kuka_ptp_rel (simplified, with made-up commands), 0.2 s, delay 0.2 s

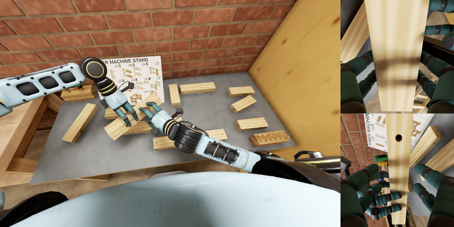R joints 8 28 -58 137 -12 -58 -144, 388 49 1020, 72 57 -40, -32 -23 -92, 54, tips 19 -35 131, 19 35 131, -19 35 131, -19 -35 131. L joints 90 49 -98 107 111 -81 92, 387 136 1003, -32 -23 -92, -73 -56 40, 56, tips 19 35 130, 19 -37 131, -19 -37 131, -19 35 131. Torso joints 765. Base. Camera 121 -8 1449, 51 -7 -86, -13 -99 0

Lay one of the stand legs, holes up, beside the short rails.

R: PTP_REL {A1 0.98, A2 -1.14, A3 -0.03, A4 -2.88, A5 0.34, A6 1.45, A7 0.13}
R: GRIP(54.4)
L: PTP_REL {A1 -0.01, A2 -0.02, A3 0.00, A4 -0.06, A5 0.01, A6 -0.01, A7 -0.04}
L: GRIP(41.0)
